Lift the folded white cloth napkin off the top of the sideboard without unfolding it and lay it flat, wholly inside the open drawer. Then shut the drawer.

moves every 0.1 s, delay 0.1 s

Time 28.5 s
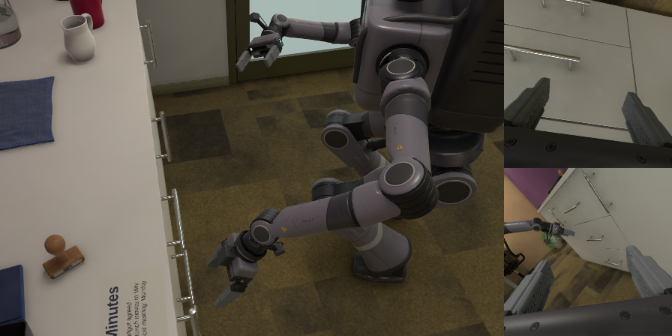C547 R503719562460508409419544539094e596726622 L480749394448585489520500402094e569663391

hold
hold
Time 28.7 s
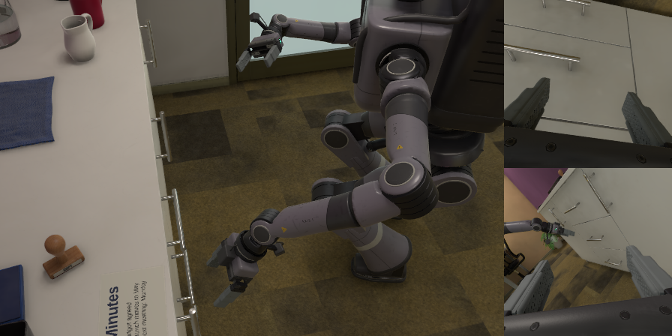C547 R503719562460508409419544539094e596726622 L480749394448585489520500402094e569663391

done
